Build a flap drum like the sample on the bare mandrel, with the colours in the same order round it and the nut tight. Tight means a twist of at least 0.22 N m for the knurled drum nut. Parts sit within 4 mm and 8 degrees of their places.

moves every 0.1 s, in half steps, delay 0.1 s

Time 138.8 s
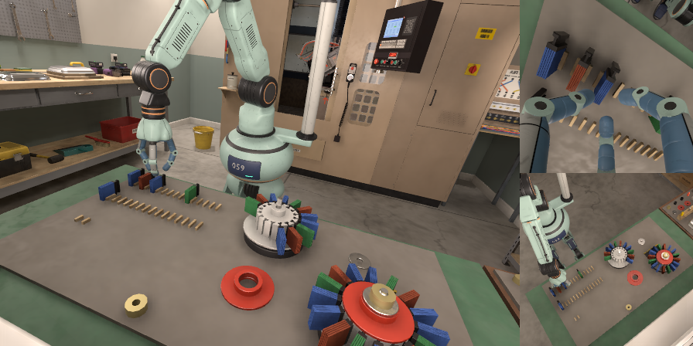C524 R431580428500600500594500467032t500476646i521512646m479512647e469452472

R499540499
R500534500500502500500t500505500i496498500
R500518500t500505500i495497500m505497500
Rt500505500i495497500m505497500
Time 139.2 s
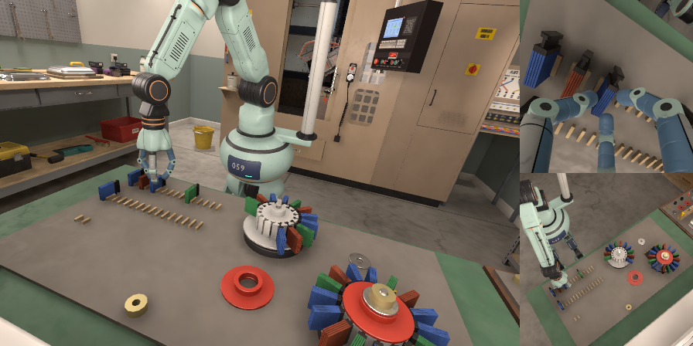C524 R431588428500600500594500466024t500481646i519511647m483510647e466456468

Rt500505500i495497500m505497500
Rt500499500i495497500m506496500
Ri499500499m506496499
Rm507495499
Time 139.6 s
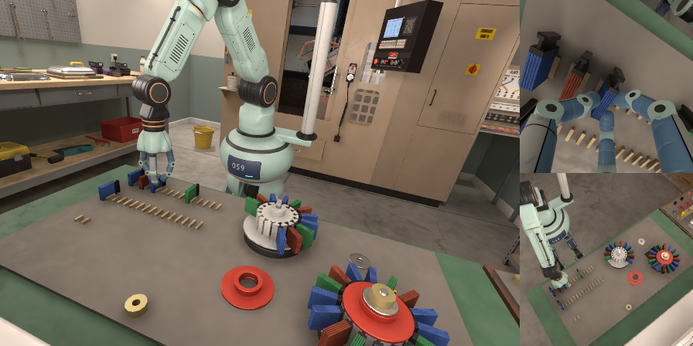C524 R431588428500600500594500466016t500482647i514508648m488508648e466457467

R500498500
R500484500t500514494i484490492m515491491
R507468496500504500500t500526486i471483480m527484478
R539462480501524501500t500533478i465479469m533479465
